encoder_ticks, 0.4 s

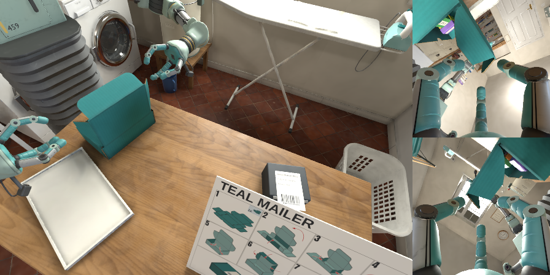R joints 77 49 -88 64 -34 86 -36, 575 -193 1017, 2 99 -15, -100 1 -4, 63, tips 0 -39 147, 34 19 146, -34 19 146. L joints 71 46 -75 68 -43 82 -27, 578 166 1016, 1 -99 -14, 100 1 4, 62, tips 0 39 147, 34 -20 146, -33 -19 147. Torso joints 338. Base. Camera 1068 -206 1466, -33 48 -81, 78 62 5
2929,2609,1043,2779,1655,3027,1633,63,0,-39,147,34,19,146,-34,19,146,2852,2576,1200,2819,1554,2976,1740,62,0,39,147,34,-20,146,-33,-19,147,338,0,0,2048

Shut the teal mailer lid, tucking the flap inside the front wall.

2928,2610,1045,2787,1658,3019,1635,62,0,-39,147,34,19,146,-34,19,146,2851,2580,1201,2820,1555,2978,1737,62,0,39,147,34,-20,146,-34,-20,147,338,0,1,2047
